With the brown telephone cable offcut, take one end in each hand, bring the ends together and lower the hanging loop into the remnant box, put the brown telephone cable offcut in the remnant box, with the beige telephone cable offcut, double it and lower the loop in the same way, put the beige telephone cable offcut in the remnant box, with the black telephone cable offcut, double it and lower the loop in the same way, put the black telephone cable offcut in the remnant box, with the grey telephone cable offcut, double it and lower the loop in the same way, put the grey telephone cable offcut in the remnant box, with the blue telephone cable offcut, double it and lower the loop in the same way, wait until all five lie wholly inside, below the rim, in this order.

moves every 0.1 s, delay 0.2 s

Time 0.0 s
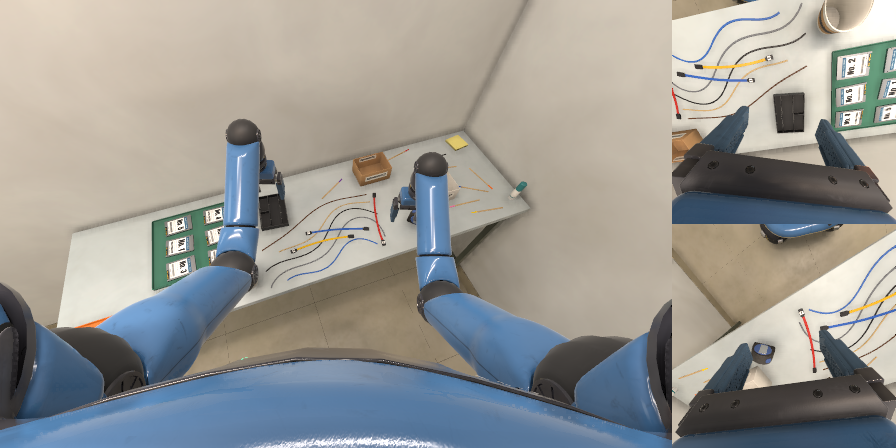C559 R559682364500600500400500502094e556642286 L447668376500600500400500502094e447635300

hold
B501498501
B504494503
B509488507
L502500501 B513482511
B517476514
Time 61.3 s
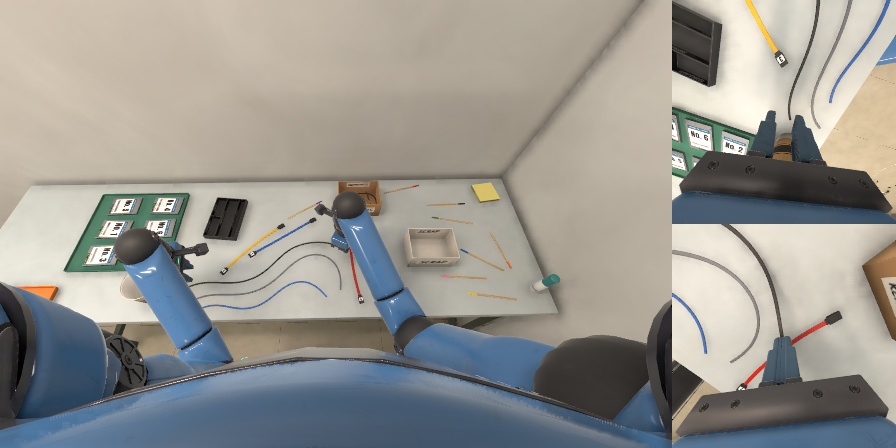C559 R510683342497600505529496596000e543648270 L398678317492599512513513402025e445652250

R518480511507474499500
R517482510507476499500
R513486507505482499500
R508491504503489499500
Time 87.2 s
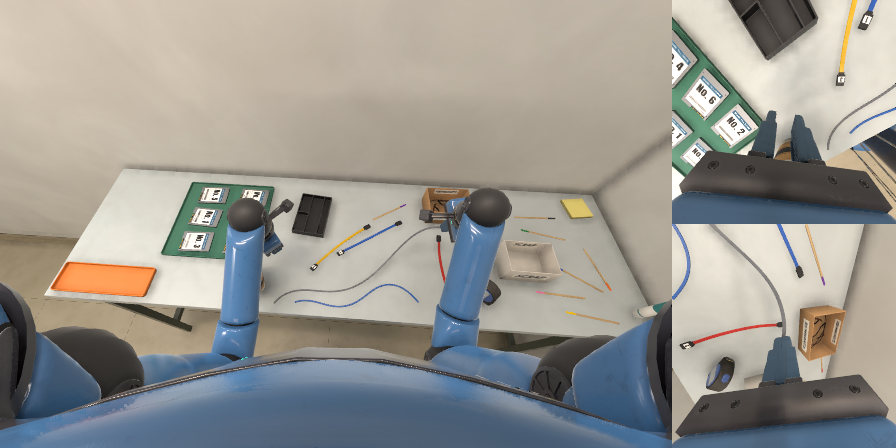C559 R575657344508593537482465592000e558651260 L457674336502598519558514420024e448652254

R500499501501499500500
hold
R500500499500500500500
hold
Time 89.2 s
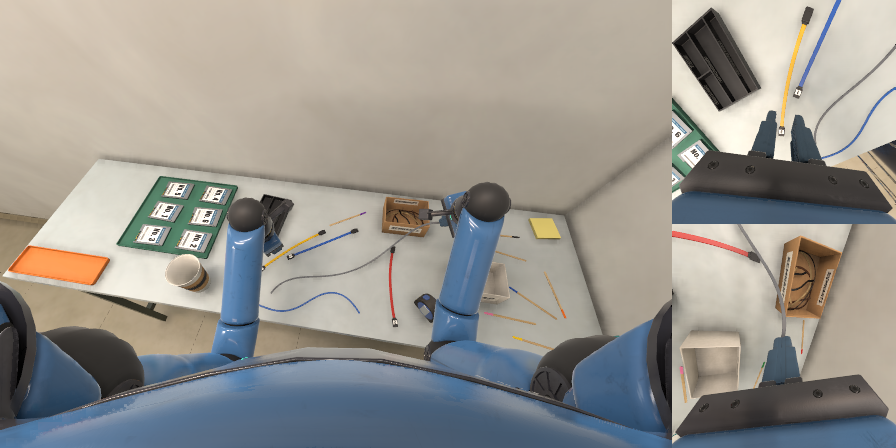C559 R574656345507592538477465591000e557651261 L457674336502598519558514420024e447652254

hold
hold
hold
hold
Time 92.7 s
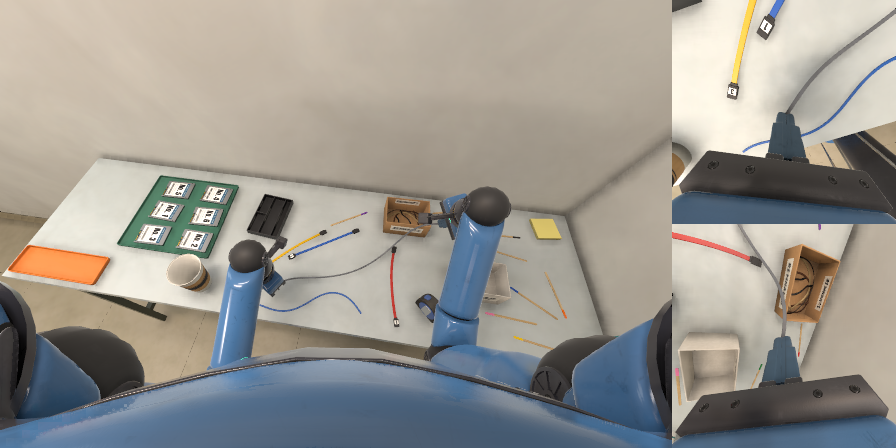C559 R573657344504591541470462587000e558651258 L458681311506599511570504429000e445650230

R493495500503491501500 L519446536520518498500
R494488505504490501500 L526453541518520499500
R496481509505490500500 L532459538516522499500
R497475511506490500500 L536464530514523500500
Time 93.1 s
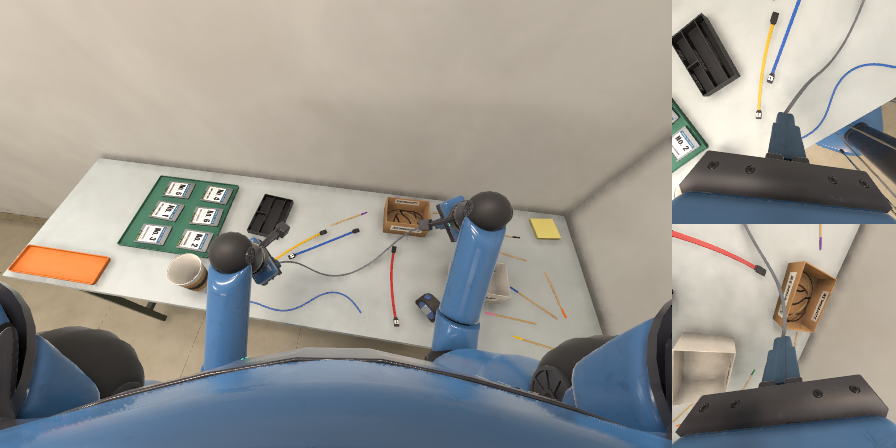C559 R570655345498590544460458582000e558651257 L464659322514593534552522417000e446652241

R497470511507490499500 L537467521513523501500
R497468512508489499500 L538469516513523502500
R497469512509489499500 L536469514513523503500
R497469513510490498500 L534469512513523503500
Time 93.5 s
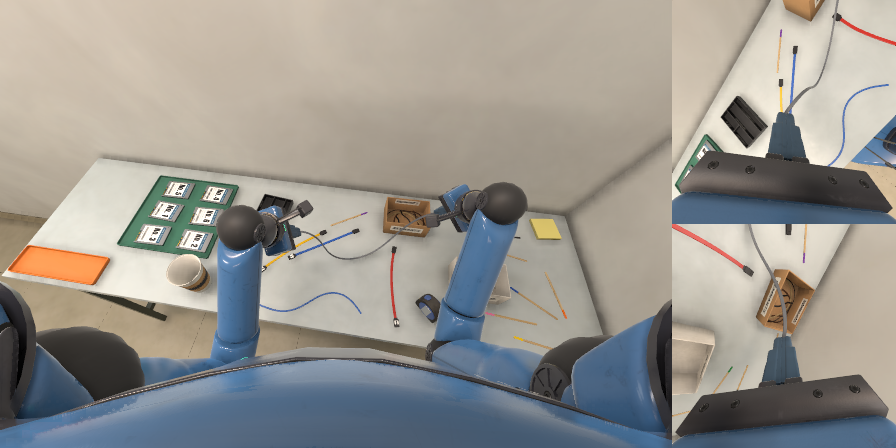C559 R568644349491585552448451570000e560650264 L480644334527585545521541411000e450652255

R497469513510490498500 L534469511514522503500
R497470513509491498500 L533469512514521504500
R497470513509491497500 L532470513514521506500
R498471513509491497500 L533472516513520507500
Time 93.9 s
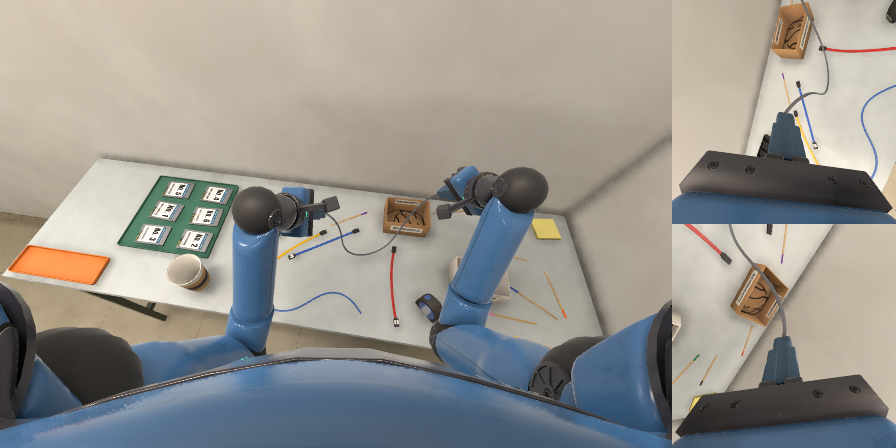C559 R567628356483576563435444551000e563647272 L498628340540576551484561422000e456649268

R498474513508490498500 L535475520512520507500
R498480514506490498500 L538480525510521508500
R499486516504490498500 L540485528508521510500
R499491517502490499500 L540490530507520511500
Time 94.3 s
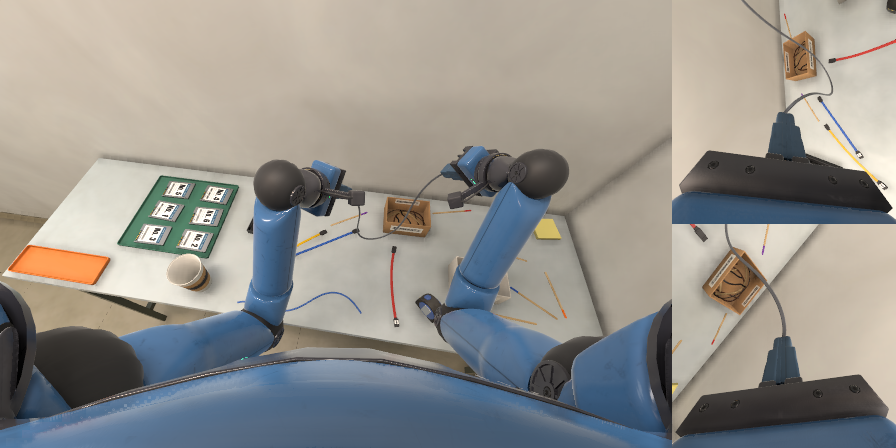C559 R566617362477569568427441534000e566644281 L513618349548572550455569444000e465643282

R500494516502489500500 L540494530508520511500
R500495516503489500500 L541495530512520509500
R499494515503490499500 L541494530516519507500
R499494515504490499500 L541495529519518506500
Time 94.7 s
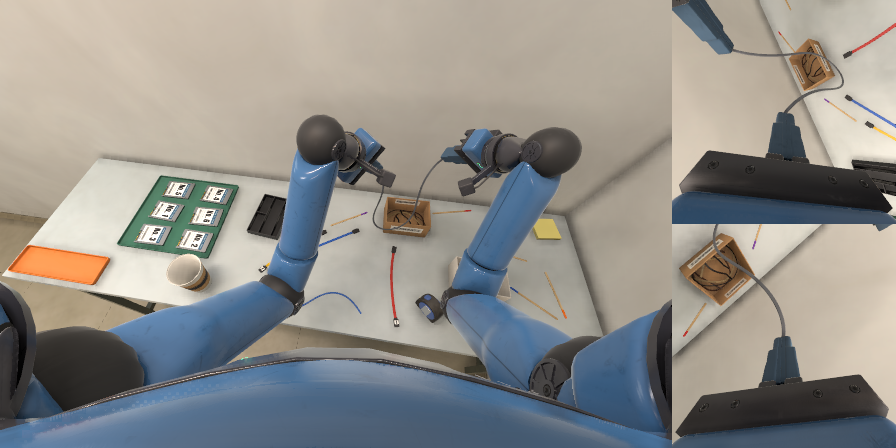C559 R566614368468567566422441522000e570640287 L529615360550574545432566467000e476634293

R499494516505491499500 L540495529520517505500
R500495514506492499500 L536495527518515504500
R500495512506493499500 L530496523516512504500
R500497508505496499500 L522498516512508503500
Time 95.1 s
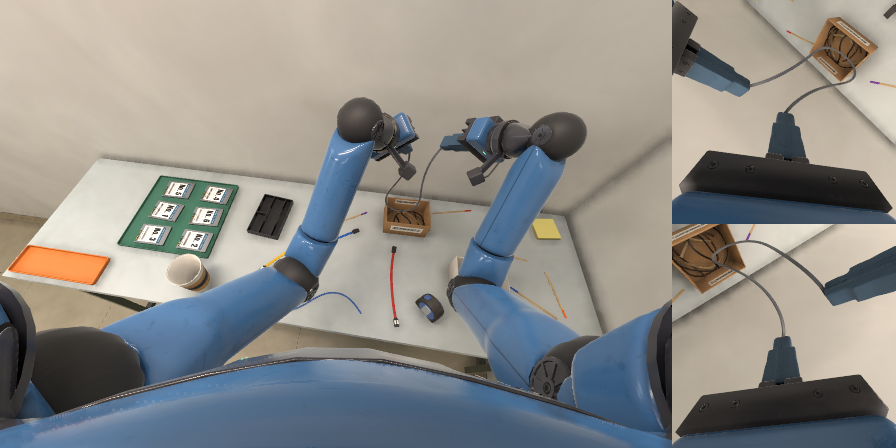C559 R565612375459564565419442506000e572637291 L547612373556566549422562505000e482628297

R499498505503498499500 L513498509508505501500
R499499501501499500500 L504499504
L500500501501500500500
hold
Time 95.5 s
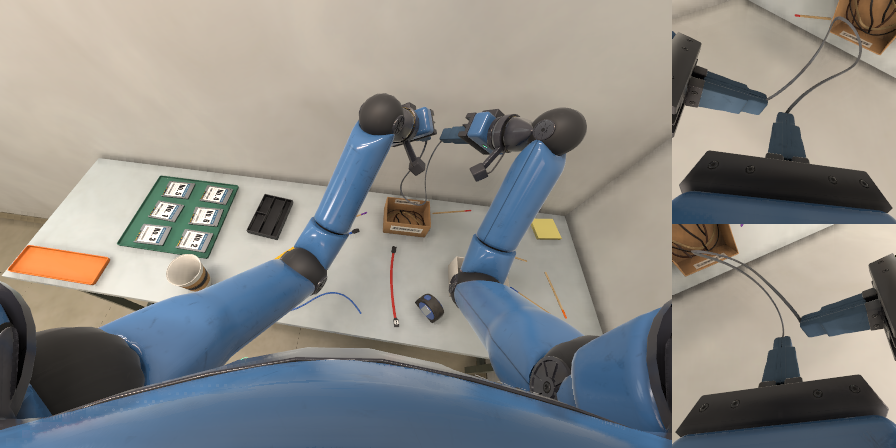C559 R565611379456561566418443498000e573637292 L556611380560561553421557524000e484626298

hold
hold
hold
hold
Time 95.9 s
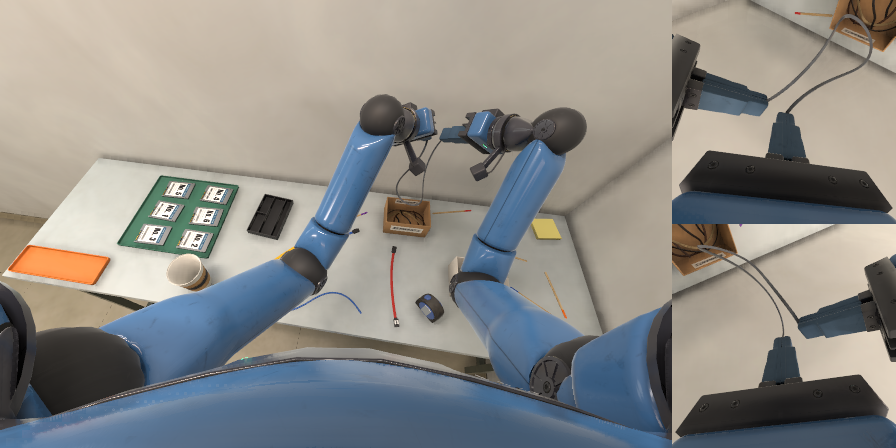C559 R565611378456560566418443498000e573637292 L556611380560560553421557524000e484626298

hold
hold
hold
hold
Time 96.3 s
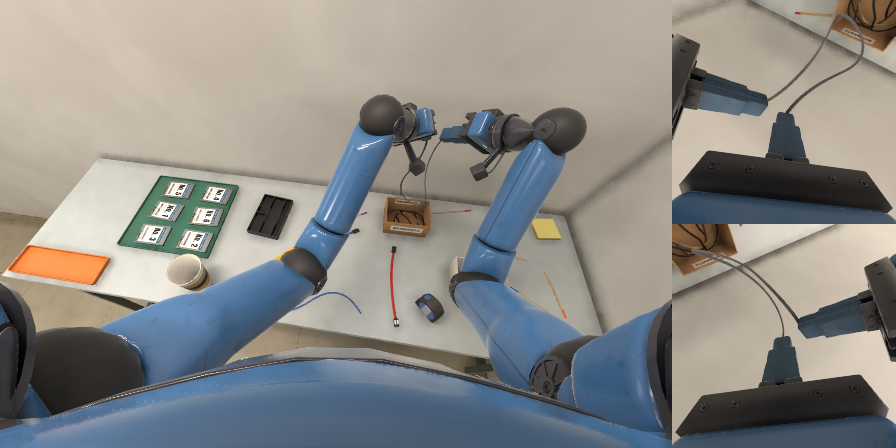C559 R565611378456560566418443498000e573637292 L556611380560560553421557524000e484626298

hold
R500501500
R501506499 L500505499
R501513499 L501512498500501500500
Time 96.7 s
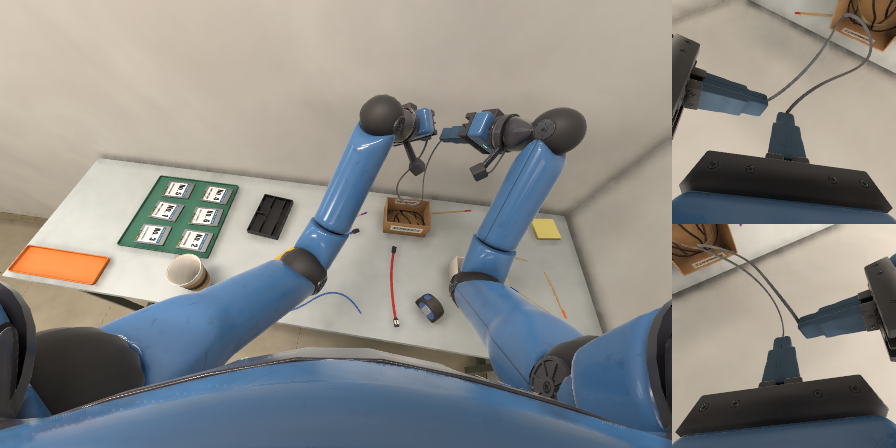C559 R565611378456560566418443498000e573637292 L556611380560560553421557523000e484626298

R501522499501501499500 L501522498
R502529500 L501528501500501499500
R500528508500501500500 L500527509500502499500
R498524517 L498523518
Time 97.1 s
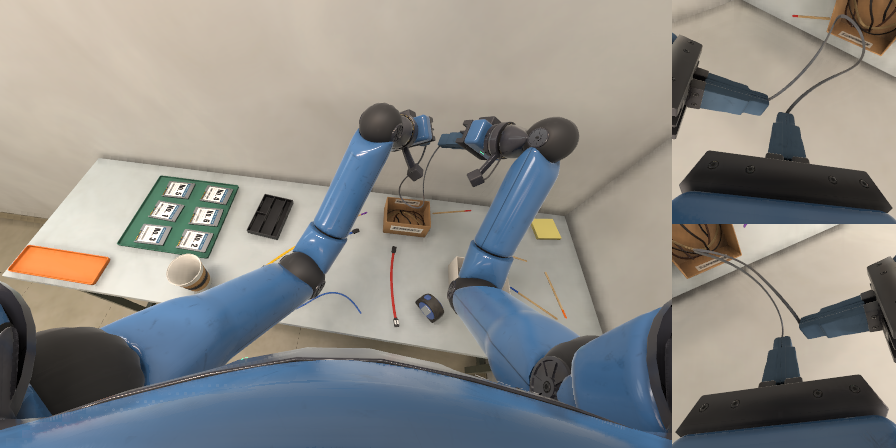C559 R566620378457560567418443498000e571641286 L556620380560560552422557524000e482630295

R496521524499501499500 L496521525
R497520526498501500500 L496520525499499499500
R501521516497500502500 L500520515496496497500
R507523503494499504500 L507523501493493496500
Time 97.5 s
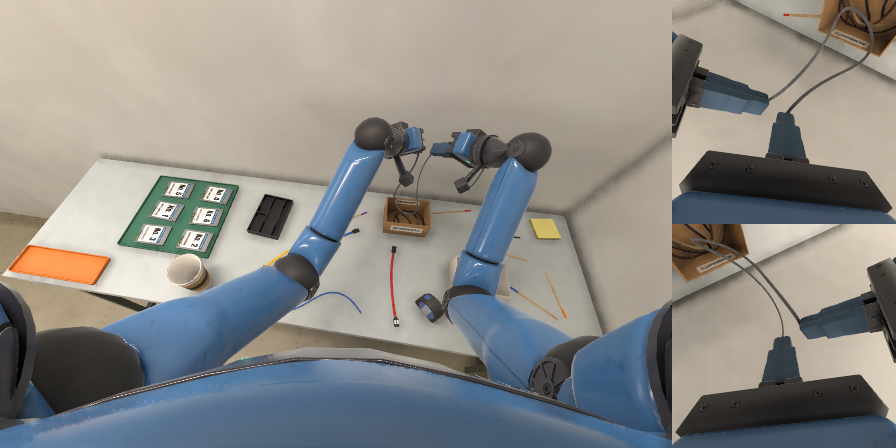C559 R565629386458561567418443499000e569640287 L555629388561560551422558525000e480629298

R512524492491498506500 L512525490491490495500
R515525486490498507500 L514526483489488494500
R516527484490498507500 L514527481489487493500
R515527484489498507500 L515527481489487493500
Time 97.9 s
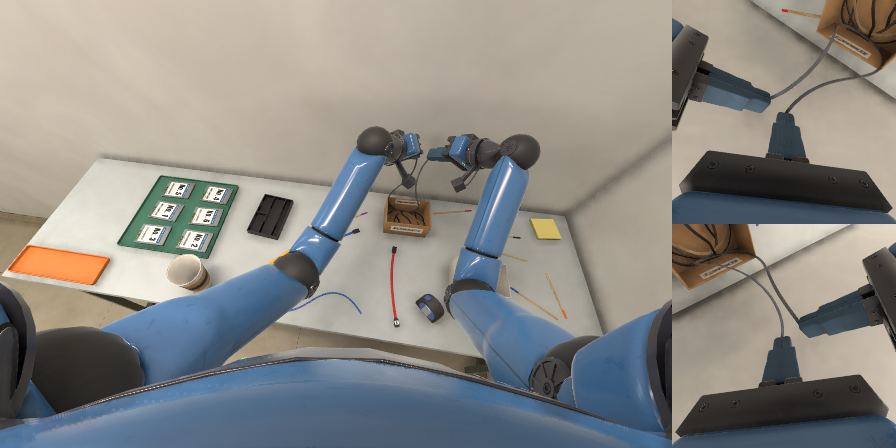C559 R569641386451565558423437505000e572640287 L559641387559563551425566505000e481631295

R514528485489497507500 L515527482489487493500
R514527485489497507500 L514527482489487494500
R515527485489498506500 L514527482490487494500
R513526486490499506500 L512526484491488494500
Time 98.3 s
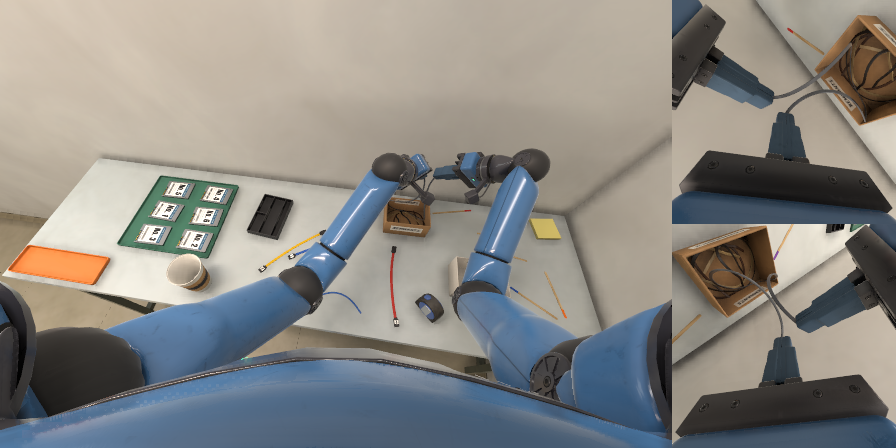C559 R575652380442567547429431512000e576640286 L565652379556565552433572482000e483633289

R503523492493500505500 L502523491494492495500
R490519500498503503500 L490519500498497496500
R478515507502506501500 L478515508501503498500
R472512511504507500500 L471513514504507499500
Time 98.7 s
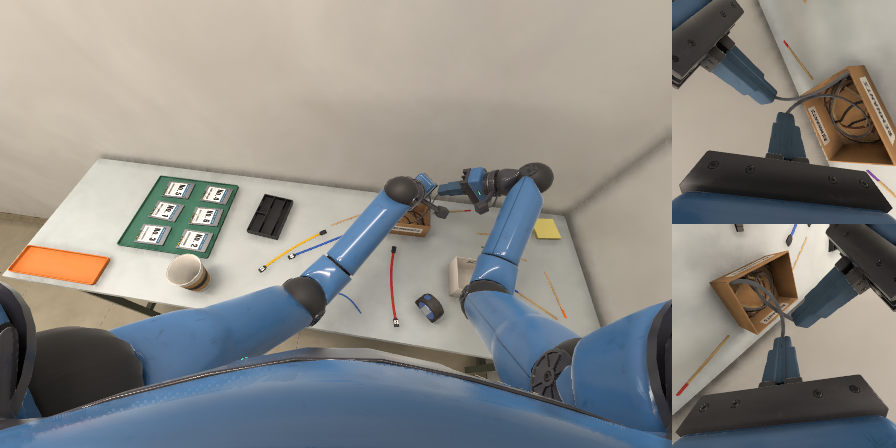C559 R578663376436567538435427520000e576640285 L568663374553566553442574465000e482636285

R469512513505508500500 L469511516505507500500
R469512513506508500500 L469512516505507500500
R471512513506508500500 L470511516506507500500
R473511511505507500500 L472512513506507500500
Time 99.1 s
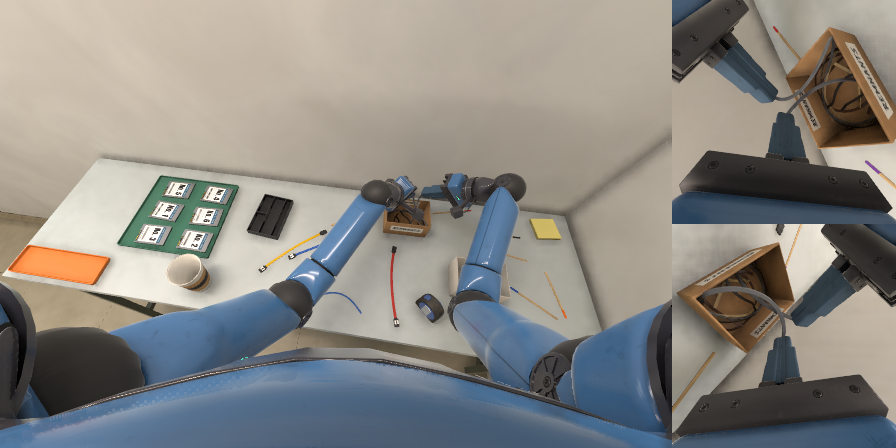C559 R566669381440564549438425523000e569644279 L556669380558563551441576474000e474639286

R481511504503504499500 L481511506504509503500
R491510495501501495500 L492510497502510507500
R505509484498496491500 L506510486499512510500
R515510475495493489500 L516510476496514513500
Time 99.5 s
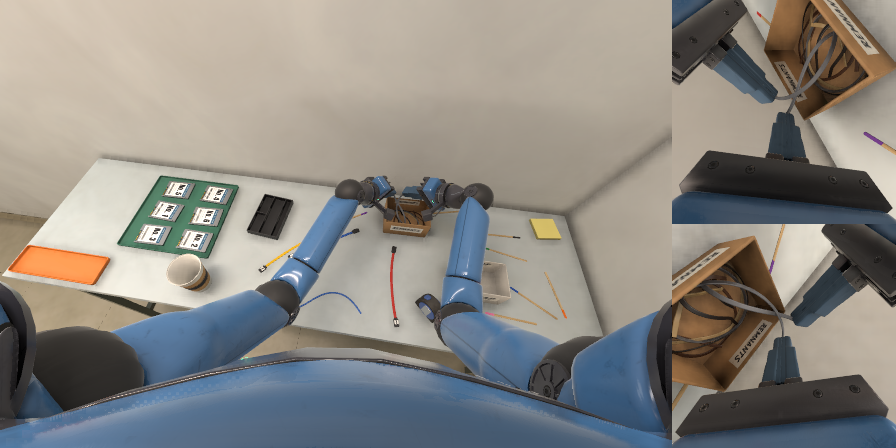C559 R556675383447563557437426523000e564647274 L546675384563562547434575489000e470640287

R519510473493491489500 L520510474495515513500
R518513476491490489500 L518513477495516513500
R512519488490489490500 L513519488493515511500
R506525499489488493500 L508524499491514509500
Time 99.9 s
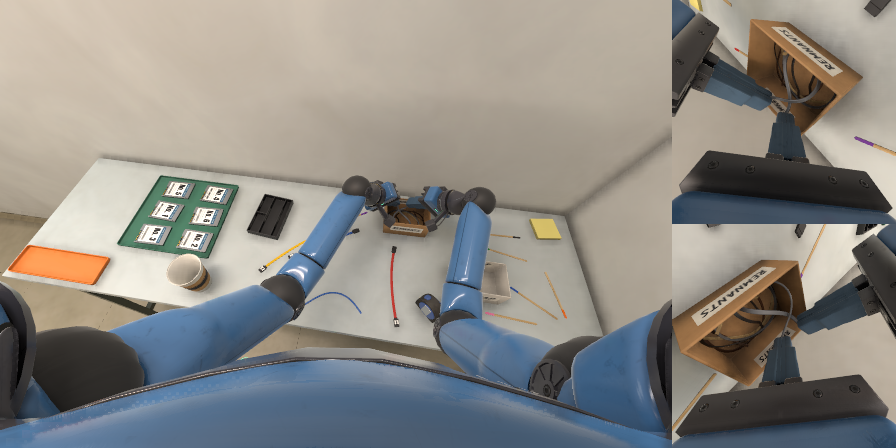C559 R562679374451574546425438521000e565647273 L552679375559575531422562499000e475636290

R502522504491490495500 L503522505493511507500
R501515505494493497500 L501515505495507504500
R500507502497496499500 L500507502497503502500
hold
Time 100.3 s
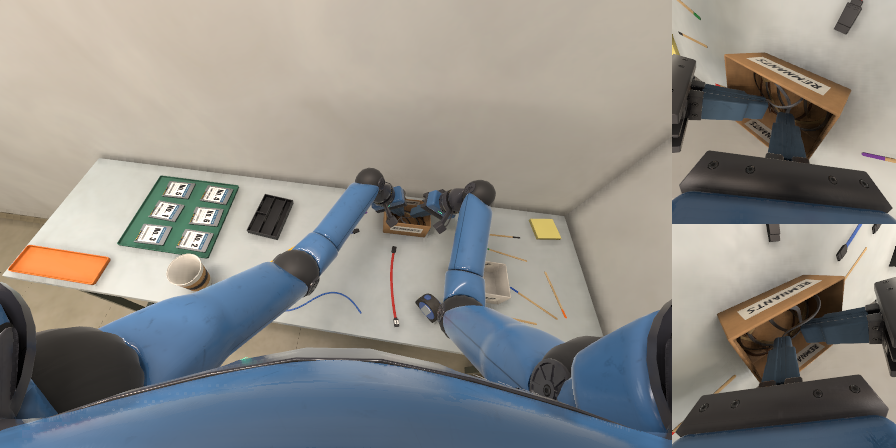C559 R565689373453584526416448516000e567643281 L555689374553584511415552509000e482625301

R500499498
hold
hold
R500500501500500500514 L500500500500500500514
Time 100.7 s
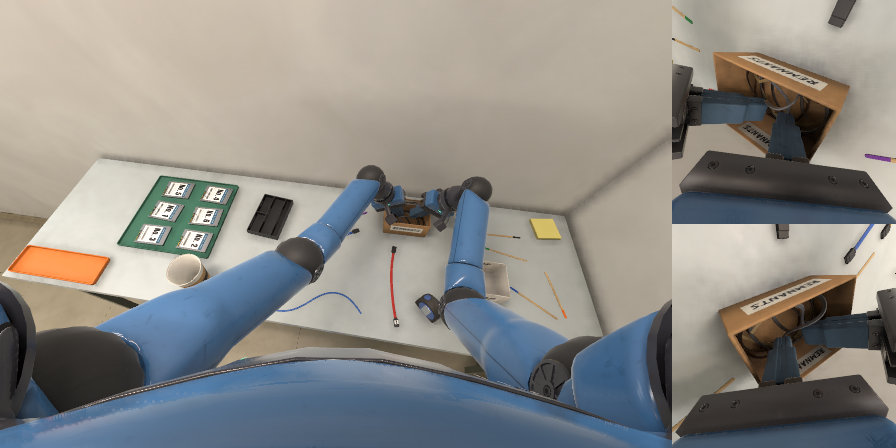C559 R565689374453585525415449515000e567643283 L555689375552585510415552509000e483624303

R500500501500500500513 L500500500500500500513
hold
hold
hold
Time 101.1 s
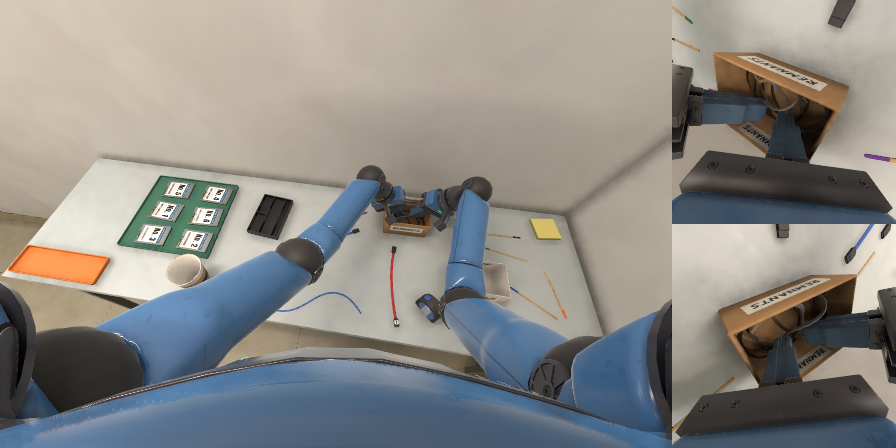C559 R565690373453585525416449515000e567643283 L555690374552585510415552509006e482624302

L500500500500500500497
R500500500500500500497 L500500500
hold
hold
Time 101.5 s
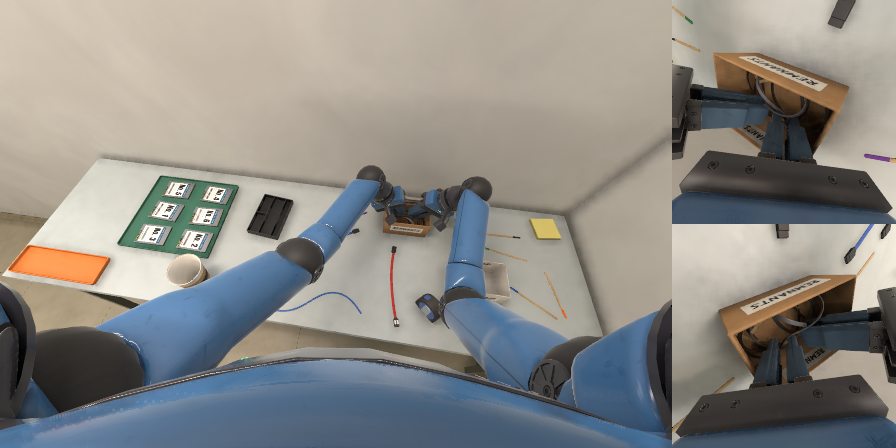C559 R565690374453585525415449515010e567643283 L555690374552585510415552509010e483624303

R500497499500500502500 L500497500500501497500
R500495499501499506504 L499495500500502494504
R499491500502497512500 L499492500499503489500
R499488500503496515508 L499488499498504484508
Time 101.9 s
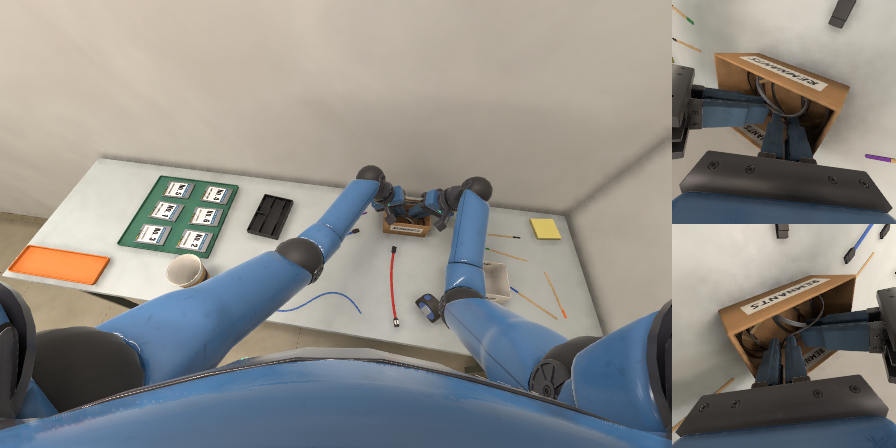C559 R565689373449583525418445514010e568642283 L555688375556582509417555511010e481624303

R501485499503496515500 L498485500499504484500
R501483499503496512508 L498483500500504488508
R503479499503497504500 L496479500501503495500
R505476498502498497508 L494477500502502502508
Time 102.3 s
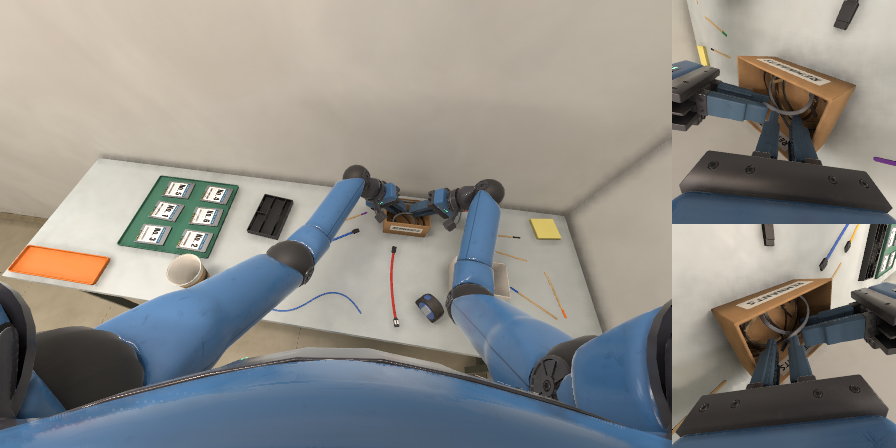C559 R565682373432569525430429507026e573641285 L555682375573569504432572514026e476627302

R506473494504499493500 L493473499503501506500
R507472489507500491500 L491472497503501508500
R508473481512500492500 L489472494502501507500
R508473474517499494503 L488472491501502504503
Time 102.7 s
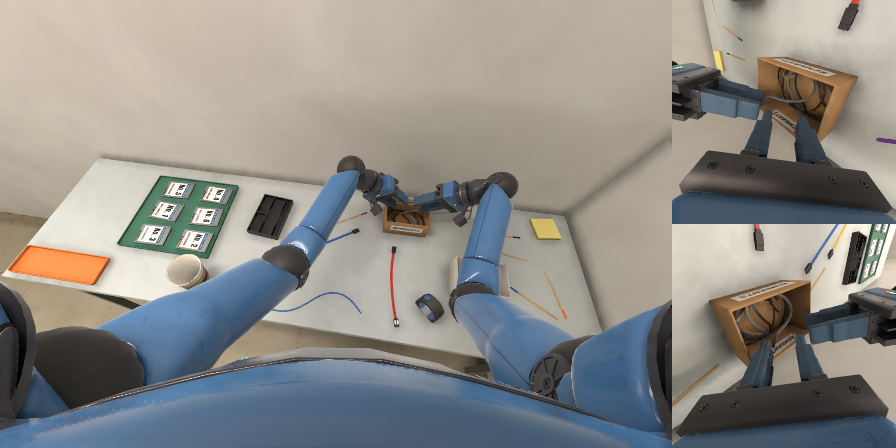C559 R567673371436572527425433502034e572642282 L552673374569572505428567518034e475630300

R507473471519498494500 L487474490501502503500
R507474472519498494500 L487475491501502503500
R506481479515499495500 L489480493
R503488486510499497500 L493488496500501501500
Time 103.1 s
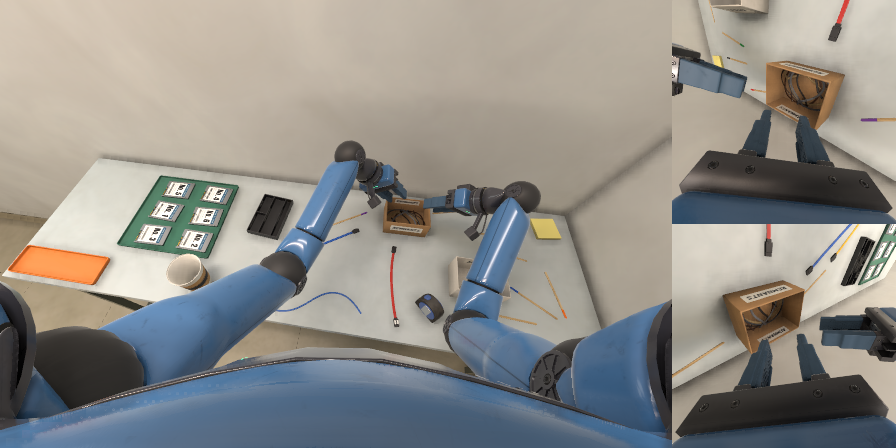C559 R571659359445569547418445483037e567649267 L546659370564577505424561521037e473632298

R501494494 L497495499
hold
R500500500500500500500
hold
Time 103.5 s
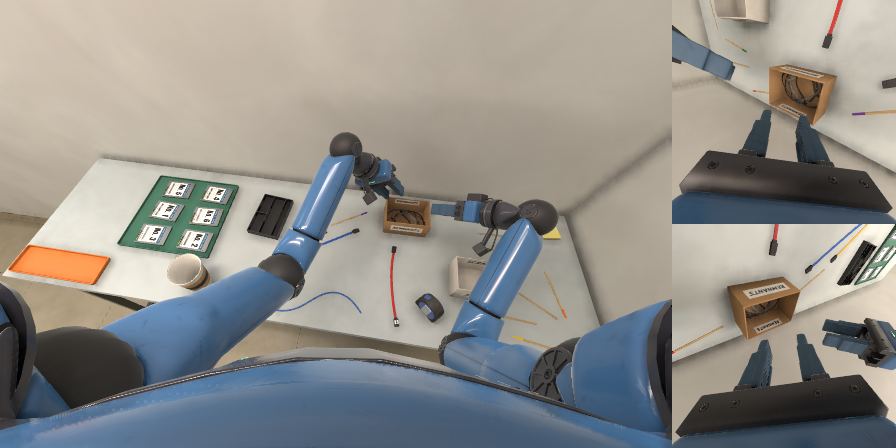C559 R572656355446566553417449478037e566650262 L544656369563578505424561522037e473632298

L499499499
R498500498498502501500 L495500496499498501500
R495502495495504502500 L490502493497496502500
R490504489491508503500 L480504488494493503500
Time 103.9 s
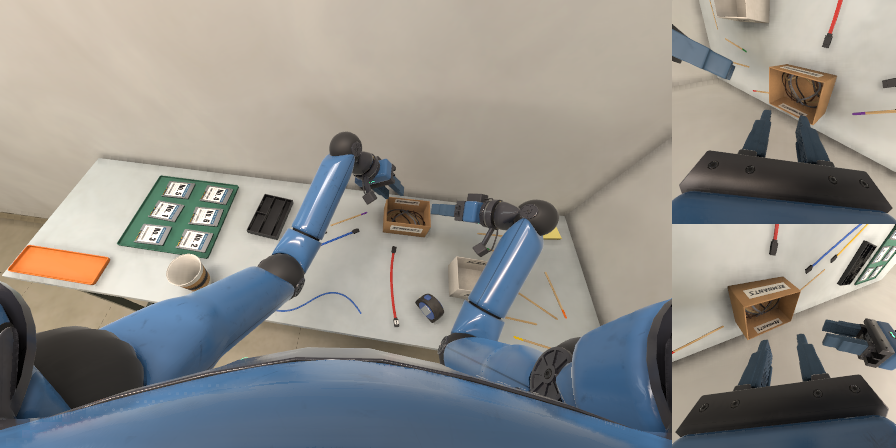C559 R572656355446566553417449480037e565650262 L543656369562578505423560521037e472633297

R487505484487512504500 L471505484491489504500
R483507480484515504500 L463507478489486505500
R480508478482517505500 L458508475488484506500
R479508477482518505500 L457508474488483507500
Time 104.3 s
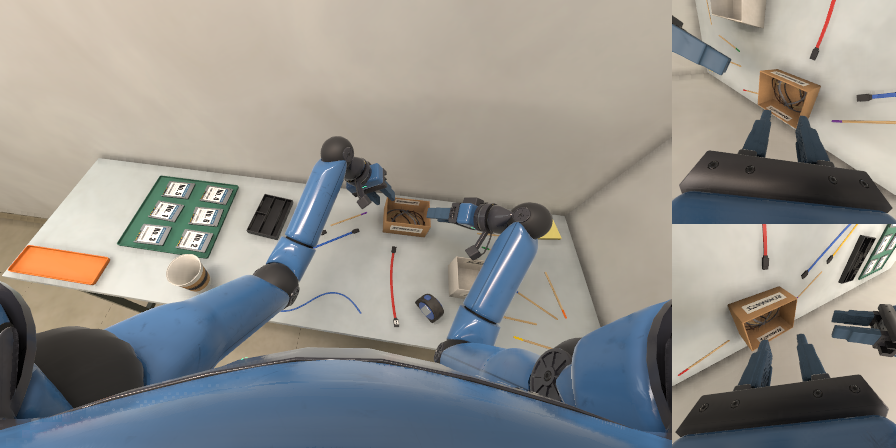C559 R566658348451573549418443504037e561651256 L531658362557582505418557501037e467638291

R480508477483519505500 L457508475489483507500
R481508477483520504500 L458509475490483506500
R480508477483520504500 L457509475491482506500
R480508477484520503500 L457508474493481506500
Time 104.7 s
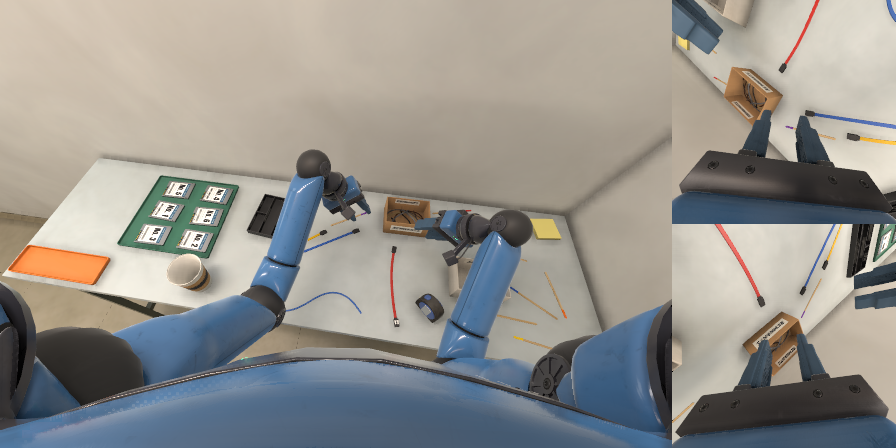C559 R557662338459581541429443542037e556652248 L512662351548588505417547470037e459645280

R480508477485521502497 L457508474496480505497
R480508477485522502500 L457508474497480505500
R480508476485522502495 L457508474497480505495
R480508477486523502500 L457509475497480504500
